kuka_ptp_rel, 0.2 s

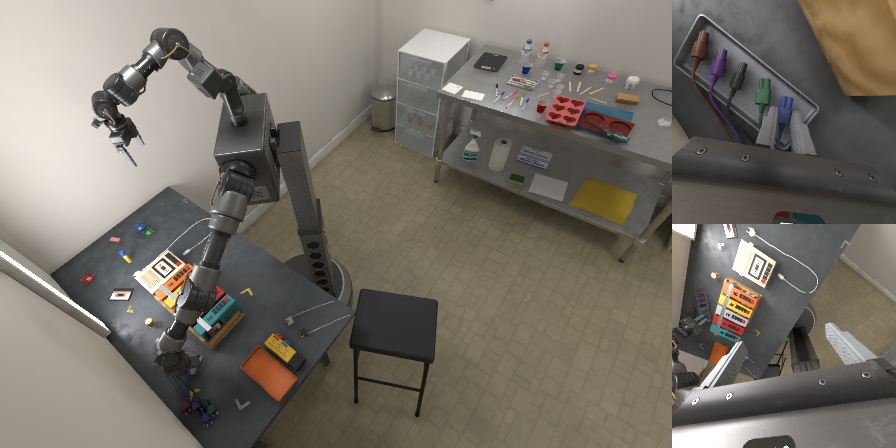R joints 156 -12 -133 85 -26 68 -157, 455 42 657, 0 0 -100, 0 -100 0, 110. L joints 41 56 -82 35 -45 31 -14, 410 627 29, 17 -30 -94, -98 -10 -15, 18. Torso joints 913. Base. Camera -288 1184 1511, 2 -62 -78, -99 8 -10

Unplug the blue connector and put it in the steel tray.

R: PTP_REL {A1 -0.02, A2 -0.05, A3 0.04, A4 -0.01, A5 -0.01, A6 -0.03, A7 0.05}
L: PTP_REL {A1 0.71, A2 0.24, A3 -3.82, A4 1.02, A5 3.14, A6 1.40, A7 3.19}
L: GRIP(0.3)
